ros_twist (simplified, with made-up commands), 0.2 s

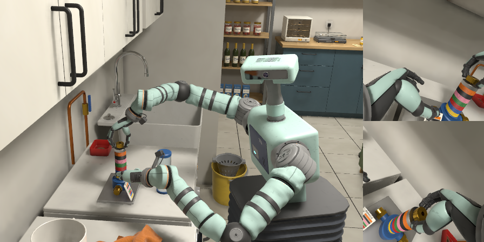R 635 -122 199, 0 -1 -100, 99 -15 0, 35, tips 14 16 104, 20 63 105, 6 64 105. L 614 21 148, 14 -90 -40, -99 -15 0, 41, tips 13 -3 104, 12 -76 105, 5 -37 62. Base. Camera 642 1285 832, -16 -92 -36, -99 16 2

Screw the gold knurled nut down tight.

right_twist: {linear: {x: 0.000, y: 0.003, z: -0.002}, angular: {x: 0.03, y: 0.01, z: 2.11}}
right_gripper: {position: 0.035}
right_thumb: {thumb_x: 0.000, thumb_y: 0.000, thumb_z: 0.000}
right_index: {index_x: 0.001, index_y: -0.006, index_z: 0.004}
right_middle: {middle_x: 0.000, middle_y: -0.008, middle_z: 0.004}
left_twist: {linear: {x: 0.001, y: 0.002, z: -0.001}, angular: {x: 0.00, y: 0.00, z: 0.00}}
left_gripper: {position: 0.040}
left_thumb: {thumb_x: 0.000, thumb_y: 0.000, thumb_z: 0.000}
left_index: {index_x: 0.000, index_y: 0.000, index_z: 0.000}
left_middle: {middle_x: 0.000, middle_y: 0.000, middle_z: 0.000}
cmd_vel: {linear: {x: 0.000, y: 0.000}, angular: {z: 0.00}}
